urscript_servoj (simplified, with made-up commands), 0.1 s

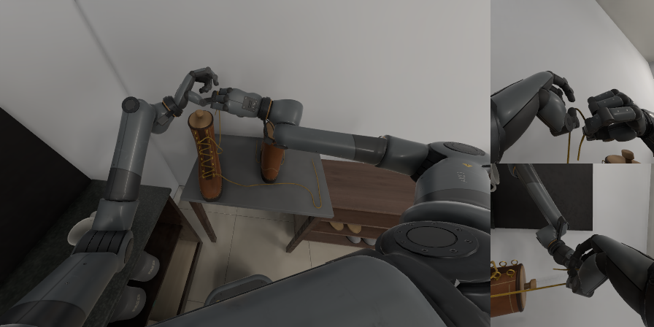R joints 40 72 -51 119 41 17 -16, 604 -64 358, 81 53 -26, -30 75 59, 0, tips 17 38 108, 24 51 109, 6 45 65, -13 42 58. L joints 40 13 -9 88 111 -46 -30, 631 -75 394, -7 -98 -19, -52 20 -83, 3, tips 17 -32 107, 25 -60 109, 6 -44 75, -13 -40 67. Torso joints 633. Base. Camera 125 -21 629, 62 -17 -76, -27 -96 0
right: servoj([0.7007, 1.2626, -0.8917, 2.0726, 0.7199, 0.2985, -0.2865])
right: rq_move(255)
right: set_thumb([0.017, 0.038, 0.108])
right: set_index([0.024, 0.051, 0.109])
right: set_middle([0.006, 0.045, 0.065])
right: set_ring([-0.013, 0.042, 0.058])
left: servoj([0.7035, 0.2282, -0.1614, 1.5312, 1.9406, -0.8086, -0.5227])
left: rq_move(247)
left: set_thumb([0.017, -0.032, 0.107])
left: set_index([0.025, -0.060, 0.109])
left: set_middle([0.006, -0.044, 0.075])
left: set_ring([-0.013, -0.040, 0.067])
set_torso([0.633])
set_base([0.000, 0.000, 0.0000])

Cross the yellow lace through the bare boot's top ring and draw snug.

right: servoj([0.6860, 1.2649, -0.8814, 2.0838, 0.7206, 0.2946, -0.2930])
right: set_thumb([0.018, 0.043, 0.105])
right: set_index([0.024, 0.047, 0.106])
right: set_ring([-0.013, 0.041, 0.059])
left: servoj([0.7165, 0.2949, -0.1837, 1.5588, 1.9042, -0.8227, -0.4605])
left: rq_move(248)
set_base([0.000, 0.000, -0.0002])
